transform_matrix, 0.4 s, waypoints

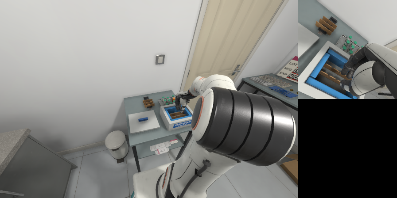R 476 -242 142, -16 -2 -99, 99 -4 -16, 12, tips 21 50 177, 33 83 179, 9 84 178, -14 58 93, -30 55 84. Base. Camera 22 134 710, 73 -20 -65, -26 -97 0
matrix: 0.035 0.987 -0.157 0.476 0.999 -0.039 -0.018 -0.242 -0.024 -0.156 -0.988 0.142; gripper: 0.012; thumb: 0.021 0.050 0.177; index: 0.033 0.083 0.179; middle: 0.009 0.084 0.178; ring: -0.014 0.058 0.093; little: -0.030 0.055 0.084
base: 0.000 0.000 0.000

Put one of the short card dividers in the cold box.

matrix: 0.035 0.987 -0.157 0.477 0.999 -0.039 -0.018 -0.240 -0.024 -0.156 -0.987 0.142; gripper: 0.013; index: 0.033 0.083 0.178
base: -0.006 -0.043 0.000
